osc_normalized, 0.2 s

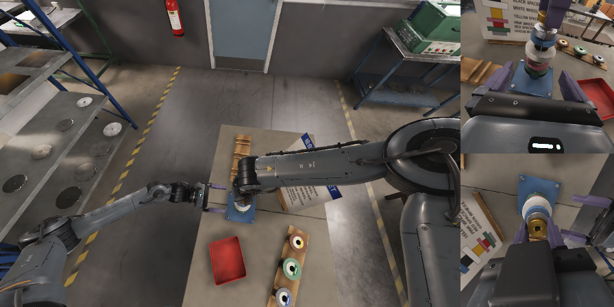R 384 -15 209, -1 0 -100, -40 92 0, 39. L 377 76 139, 12 -93 -34, -99 -13 0, 94. Base. Camera 224 12 859, 48 9 -87, 19 -98 0

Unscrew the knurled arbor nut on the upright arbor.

[0.000, -0.003, 0.001, 0.014, -0.008, 0.712, 1.00, 0.000, 0.000, 0.000, 0.000, 0.000, 0.000, -1.00, 0.000, 0.000, 0.000]
